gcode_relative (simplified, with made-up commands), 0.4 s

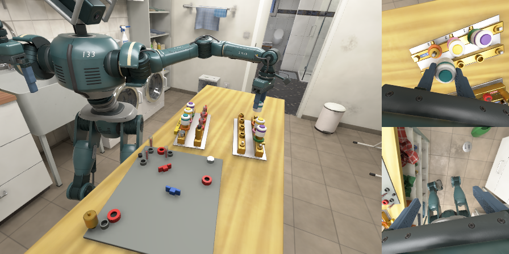R 347 -63 1152, 0 0 -100, 0 -100 0, 110. L 41 761 1020, 1 -1 -100, 74 -67 1, 39. Base. Camera 871 473 1383, -85 -1 -52, -5 100 6

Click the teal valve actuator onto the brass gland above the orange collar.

T2 G91 G1 X-20.5 Y19.9 Z-31.4 A0.0 B0.0 C0.0 S0.0
